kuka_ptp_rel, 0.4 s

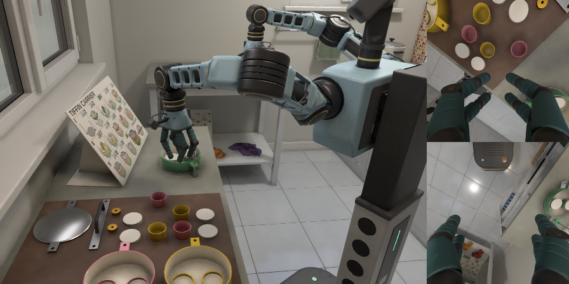R joints 118 1 -96 63 118 -98 -27, 473 47 302, 0 0 -100, 0 100 0, 112, tips 19 -66 131, 19 66 131, -19 66 131, -19 -66 131. L joints 34 124 -44 114 -65 82 8, 283 503 182, -12 -3 -99, 98 15 -13, 23, tips 19 20 131, 19 -19 131, -19 -19 131, -19 19 131. Torso joints 705. Base. Camera -436 956 636, 70 -56 -44, -61 -79 2

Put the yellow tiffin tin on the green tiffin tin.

R: PTP_REL {A1 -0.03, A2 0.07, A3 -0.02, A4 0.01, A5 -0.01, A6 0.01, A7 -0.06}
L: PTP_REL {A1 4.42, A2 7.69, A3 -15.93, A4 -3.10, A5 0.22, A6 -3.90, A7 -13.16}
L: GRIP(23.4)
